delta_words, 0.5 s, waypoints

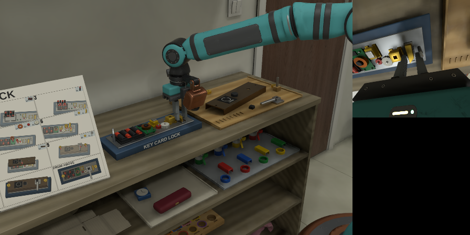R -4 541 1136, 1 100 0, 81 0 58, 23. Base. Camera 592, -2 43 90, 100 4 0

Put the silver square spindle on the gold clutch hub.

R up 18 tipaway 0 close 2 B500500500
